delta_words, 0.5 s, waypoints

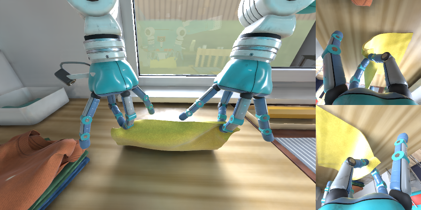R 132 154 177, -15 97 -18, -23 -21 -95, 0, tips 0 -8 120, 82 0 120, 0 6 119, -82 0 120. L -71 156 188, 9 99 -11, -69 14 71, 1, tips 0 8 120, 75 0 122, 0 -6 119, -75 0 121. Base. Head 0 30. Camera 273, 0 50 87, 100 0 0

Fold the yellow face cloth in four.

R left 1 down 29 near 28 tipnear 2t500513492i503500498m500482487r497500498 L left 1 down 29 near 28 tipnear 1 close 1t500489493i500500500m500516489r500500500 B500500500 E500500
